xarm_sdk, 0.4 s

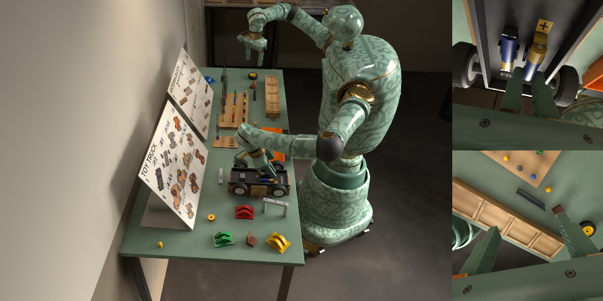R 483 -235 222, 1 -1 -100, 73 -68 1, 71. L 388 391 73, -51 -1 -86, 3 -100 0, 13. Base. Camera 486 1338 1017, 6 -75 -66, -100 -8 0
right.set_servo_cartesian([483.2, -234.9, 222.1, 179.4, -0.2, 46.8])
right.set_gripper_position(546)
left.set_servo_cartesian([388.3, 391.0, 72.5, -180.0, 30.8, 1.6])
left.set_gripper_position(100)
base.move(0.0, 0.0, 0.0)

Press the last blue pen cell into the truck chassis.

right.set_servo_cartesian([483.2, -235.1, 222.0, 179.4, -0.2, 46.8])
left.set_servo_cartesian([388.4, 390.6, 65.7, -180.0, 30.7, 1.6])
left.set_gripper_position(0)
base.move(-0.1, -0.1, 0.0)
